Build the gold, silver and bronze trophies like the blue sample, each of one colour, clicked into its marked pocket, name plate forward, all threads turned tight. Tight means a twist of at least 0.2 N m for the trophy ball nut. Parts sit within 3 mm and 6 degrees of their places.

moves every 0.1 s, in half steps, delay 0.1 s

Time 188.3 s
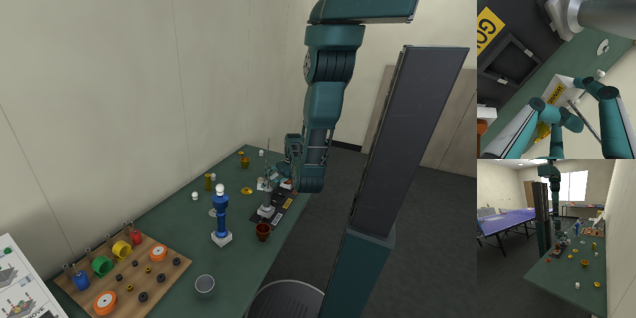C528 R539650468439578511424438519057t500530606i535520656m466520656e558598399

R557524472503538496500
R544522474503532496500
R531520483504526499500
R518520491502516498500
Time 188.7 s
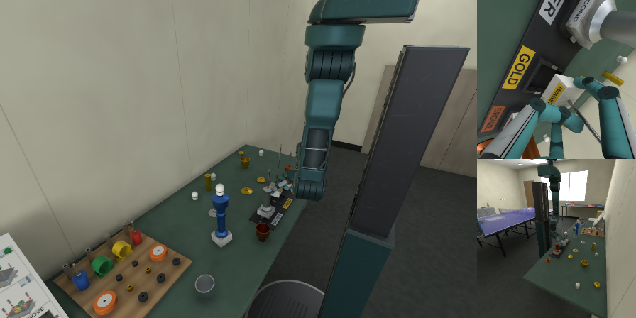C528 R551655463445579528431439538057t500530606i535520656m466520656e555597390

R509520495
R502512498500502500500
R500506500
hold
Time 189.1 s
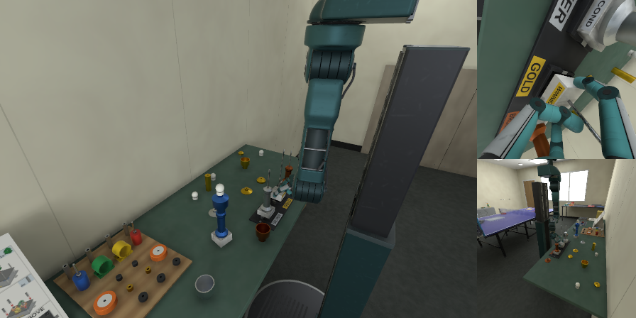C528 R554659462448579533433439542057t500529607i535520656m466520656e554597387

hold
hold
R500494502495498495500
R500494502488498488500
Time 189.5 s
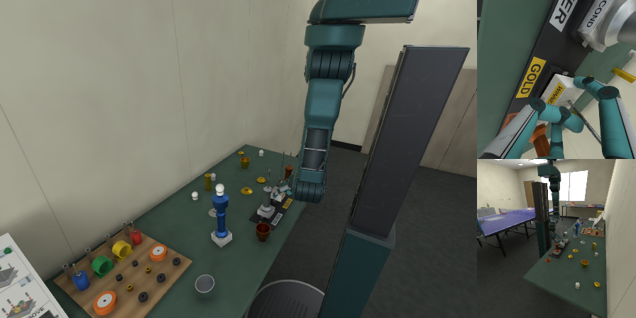C528 R554660462448579533433439542057t500530606i535520656m466520656e554597387

R499498504486498488500
R497502504487500490500
R499502504491500493500
R502502502496500497500
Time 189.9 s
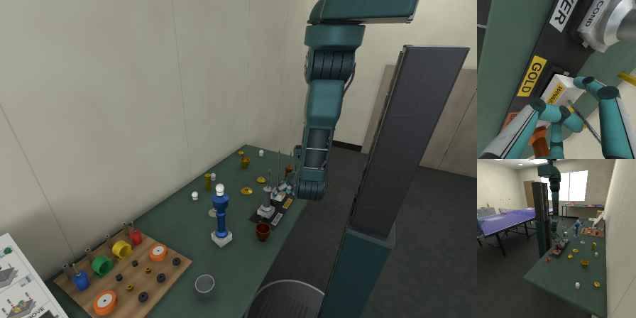C528 R553660463454585525428448547057t500529607i535520656m466520656e556597391

R502502502502500500500
R500502500504500499500
R496502499
R494502501504500501500
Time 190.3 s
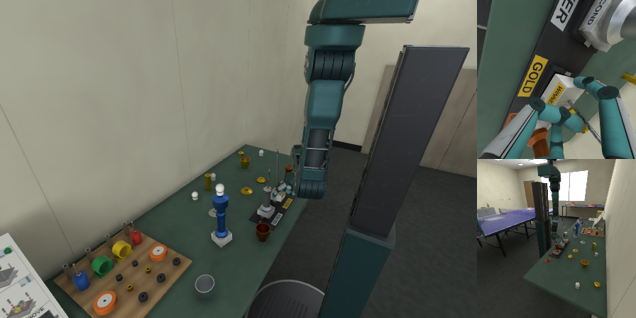C528 R553661463456586524427450547057t500530606i535520656m466520656e557597392

R496504501506500503500
R500506498507500507500
R505510495510500512500
R505512495512500514500
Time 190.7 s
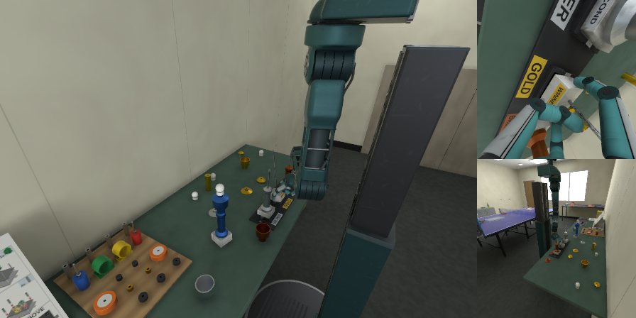C528 R553662463455585527428447545057t500530606i536520656m466520656e556597390

R505508497
hold
hold
hold
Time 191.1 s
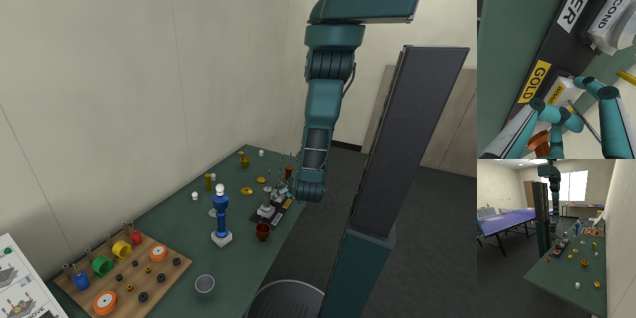C528 R553664463449580532432440542057t500530606i535520656m466520656e555597388

Ri508505500m493504500
Ri513508500m487508500
Ri514508500m486508500
R500502498i508504498m491505498
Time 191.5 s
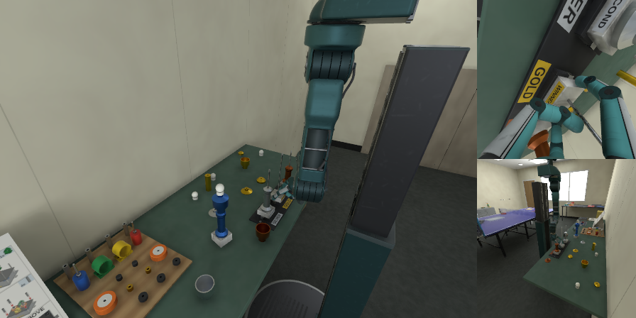C528 R554663463450580532431440542065t500530606i541524656m461523656e555597388

Ri499500498m500500498
Rm502499498
Ri496498498m503498498
hold
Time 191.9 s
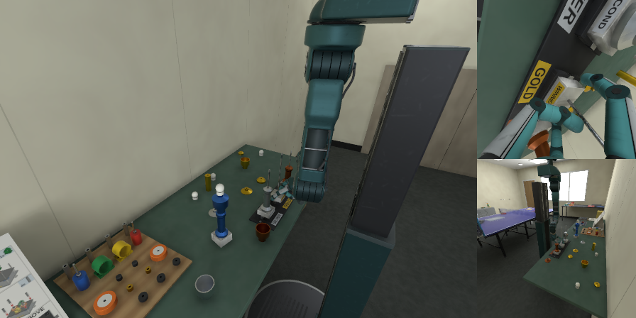C528 R554664462449580532432440542072t500529607i545526654m456526654e555597388

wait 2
R498488500
R498478500
R498474502
R498476502
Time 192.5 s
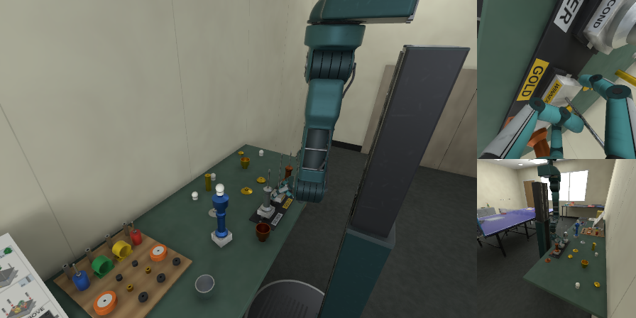C528 R553662462450580532432440542070t500530606i544525653m457525653e555597388

hold
R498496500
hold
hold
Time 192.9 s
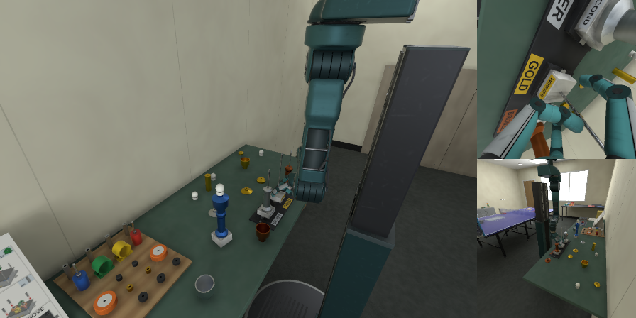C528 R553658462450580531432441542070t500530606i544525653m457525653e555597388

Ri492495500m510494500
Ri486492501m514492501
Ri486492500m514492500
Ri486492500m514492500
Ri490494499m510494499
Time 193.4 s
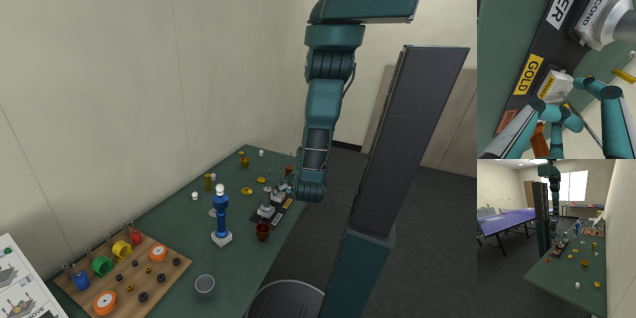C528 R553658462449580531432440542052t500529607i532519653m468518653e555597388

hold
hold
hold
hold
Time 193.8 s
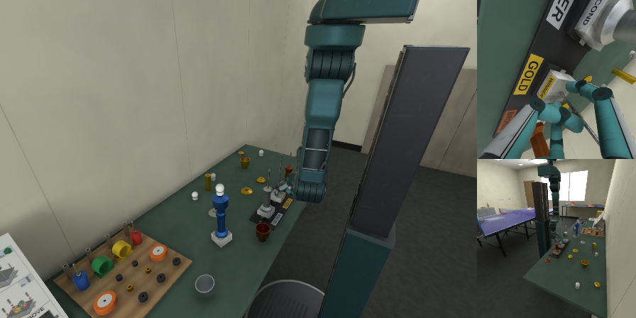C528 R553658462449580531432440542038t500530606i523513653m478513653e555597388

R500504500
R500510500
R500516500
R500518500i499499500
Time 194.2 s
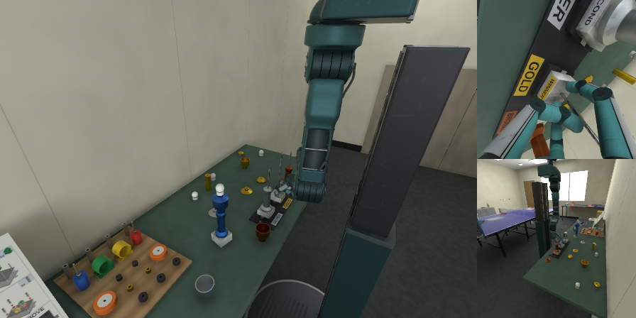C528 R553659463449580532432440542038t500530606i523513652m478513652e555597388

R500522500i498499500m499500501
R500524500i496498501
R500524500i495497501m498501502
R500526500i493496502m498501503
